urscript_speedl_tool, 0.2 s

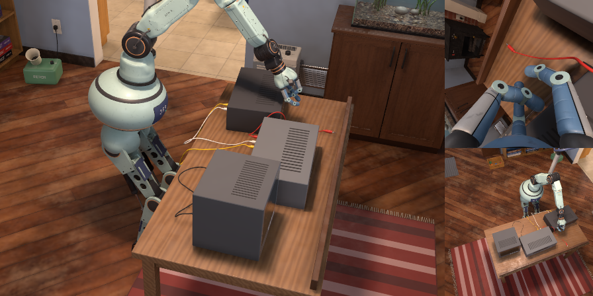R 351 1152 1949, 59 80 -12, -77 60 22, 29, tips 0 28 103, 17 10 147, -17 10 146. Base. Camera 1307, 2 58 81, 100 -3 0

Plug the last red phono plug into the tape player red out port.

speedl(in_tool([-0.078, -0.040, 0.227, 0.14, 0.36, 0.07]), a=5)
rq_move(203)
set_thumb([0.000, 0.000, 0.000])
set_index([0.000, 0.000, 0.000])
set_middle([0.000, 0.000, 0.000])
set_base([0.000, 0.000, 0.00])
